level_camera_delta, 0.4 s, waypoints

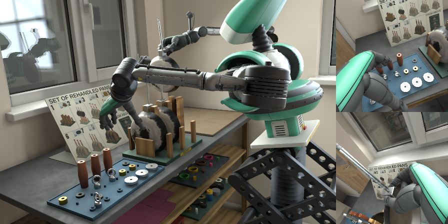R -29 72 1421, -48 44 -76, -85 0 53, 8, tips 15 31 124, 16 61 126, 7 45 62, -10 43 56, -22 42 51. L -141 258 891, 24 91 35, 83 -1 -55, 96, tips 15 12 123, 21 -106 124, 4 -106 125, -13 -107 122, -28 -104 102. Base. Camera 490, -1 25 97, 100 6 0

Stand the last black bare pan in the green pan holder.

R523481415500502500492t505528488i505470486m500500500r500500500l501499500 L500500500 B500500500
